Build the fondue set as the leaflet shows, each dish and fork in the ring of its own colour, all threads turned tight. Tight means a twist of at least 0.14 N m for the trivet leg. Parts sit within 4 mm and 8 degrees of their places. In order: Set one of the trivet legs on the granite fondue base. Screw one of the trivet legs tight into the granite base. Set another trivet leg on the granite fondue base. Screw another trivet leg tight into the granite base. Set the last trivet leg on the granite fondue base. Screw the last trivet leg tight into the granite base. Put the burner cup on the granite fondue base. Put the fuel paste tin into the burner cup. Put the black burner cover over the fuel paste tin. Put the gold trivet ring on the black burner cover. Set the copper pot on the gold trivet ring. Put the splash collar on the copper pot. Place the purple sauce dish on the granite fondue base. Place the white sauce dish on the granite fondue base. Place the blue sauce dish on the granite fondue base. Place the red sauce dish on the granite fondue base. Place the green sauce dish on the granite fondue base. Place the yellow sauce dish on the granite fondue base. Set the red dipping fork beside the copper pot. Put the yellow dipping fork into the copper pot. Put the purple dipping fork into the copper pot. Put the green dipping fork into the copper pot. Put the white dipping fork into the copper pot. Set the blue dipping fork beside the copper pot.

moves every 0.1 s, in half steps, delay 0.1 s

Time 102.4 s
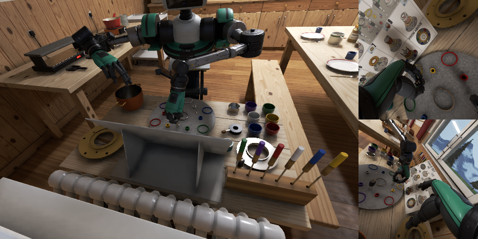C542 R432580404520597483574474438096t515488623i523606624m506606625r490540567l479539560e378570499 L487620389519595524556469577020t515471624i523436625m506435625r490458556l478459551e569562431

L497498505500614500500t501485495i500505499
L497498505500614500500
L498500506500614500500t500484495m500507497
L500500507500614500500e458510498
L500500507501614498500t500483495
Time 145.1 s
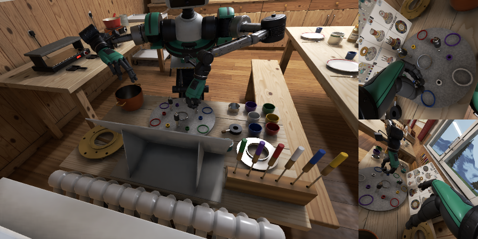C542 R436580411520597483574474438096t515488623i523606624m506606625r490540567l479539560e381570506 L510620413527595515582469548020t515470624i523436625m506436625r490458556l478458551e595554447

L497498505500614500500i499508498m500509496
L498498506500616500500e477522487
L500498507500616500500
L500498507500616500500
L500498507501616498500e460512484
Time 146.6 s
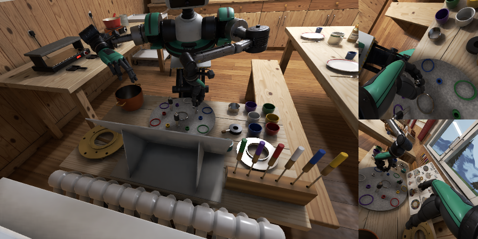C542 R436580411520597484574474438096t515488623i523606624m506606625r490540567l479539560e381570506 L511620413479595478438469428020t516471624i523435625m506436625r489457556l478458551e577561440

Lt499501500
Lt499502500i500499500m500498500
Lt499502500i500498500m500497500
Li500497500m500497500
hold
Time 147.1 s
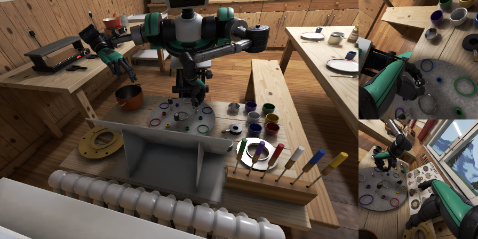C542 R436580411520597484574474438096t515488623i523606624m506606625r490540567l479539560e381570506 L511620414479595478436469430027t516474624i524432625m506433625r489457556l478458551e577560440

Lt500501500i500499500m500498500r500500503l501502504
Lr500501504l500501503
Lr501502507l501502505
Lr500501504l500500503
Lt499501500r500499503l500500503
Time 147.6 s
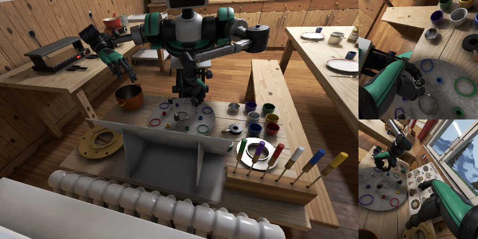C542 R436580411520597484574474438096t515488623i523606624m506606625r490540567l479539560e381570506 L511620414479595477436469430029t516475624i524431625m506431625r490459562l478460556e577560440

L499498502500496500500r500500502l500500502
L499500502500472500500r500500502
L496500502500440500500l501500501e503502502
L496500502500412500500r500501501l501500501
L496498502500394500500r500501501
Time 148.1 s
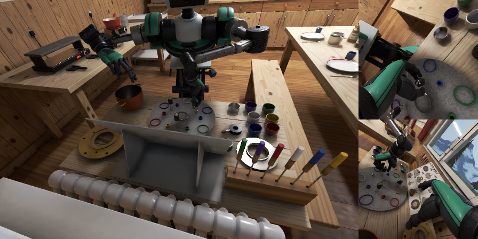C542 R436580411520596483574474438096t515488623i523606624m506606625r490540567l479539560e381569506 L510620413489595471466469411030t515476624i524431625m506431625r490459565l479460559e578561440

L496502502500388500500r500501501e524506504
L494498498500386500500
L494498498500386500500e535496509
L494498498500384500500
L497498498499384502500e539490514
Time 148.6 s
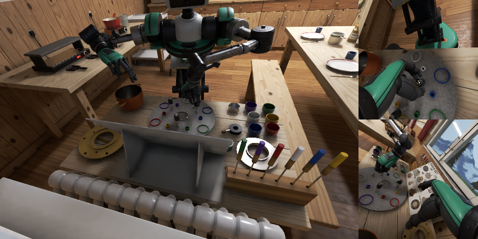C542 R436580411520597484574474438096t515488623i523606624m506606625r490540567l479539560e381570506 L510620413520595475558469425030t515476624i524431625m506431625r490460566l479460559e585561442

L498498496499386502500
L499498494499386502500e538482516
L499502494500386500500
L500500493500386500500e527474514
L502498494499386502500
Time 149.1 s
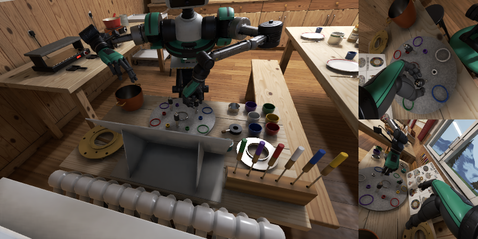C542 R436580411520597484574474438096t515488623i523606624m506606625r490540567l479539560e381570506 L510620413532595500595468501030t515476624i524431625m506431625r490460566l479460559e592558445

L502498497499384502500
L504498498500384500500e507472507
L505500496500384500500
L504500498500386500500
L506500499500386500500e477478494
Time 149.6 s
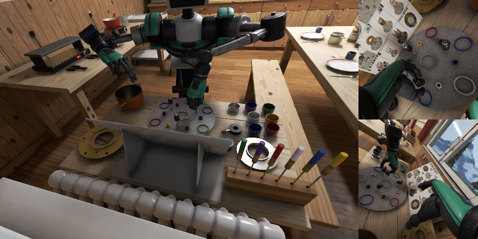C542 R436580411520597484574474438096t515488623i523606624m506606625r490540567l479539560e381570506 L511620413513595528540469586030t515476624i524431625m506431625r490460566l479460559e594551447

L506498499501384498500
L504496501501384498500
L505502503501384498500e461492486
L505502503501384498500
L505500503501388498500
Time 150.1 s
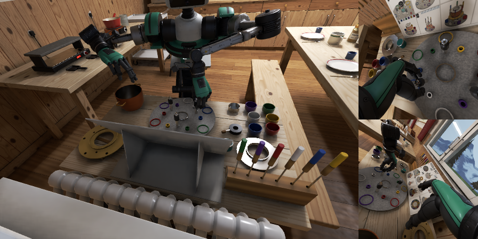C542 R436580411520597484574474438096t515488623i523606624m506606625r490540567l479539560e381570506 L511620413482595525446469578030t515476624i524431625m506431625r490460566l479460559e586548444

L503498507501402498500e466500489
L501498506501420498500t500497500i500502500m500502500
L501498503501452498500t500495500i500504500m500505500
Li500504500
L500500500500498500500t500499500i500499500m501500500
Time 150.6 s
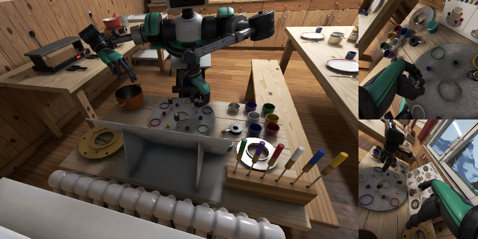C542 R436580411520597483574474438096t515488623i523606624m506606625r490540567l479539560e381570506 L511620413472595512412469536023t515473624i524434625m506435625r490460566l479460559e580549442

Lt501490497i499503499m500503498r500500499
Lt502478493i499510497m500509496r500500497l500500498
L500500500500506500500t503477492i499511497m499510496
L500500500500530500500t503476491i499511497m500511496r500500497l501500497
L499498497500558500500t503475490i498512496m500512495r500500497
L498498496502588501500t502476491l501499498e529494510
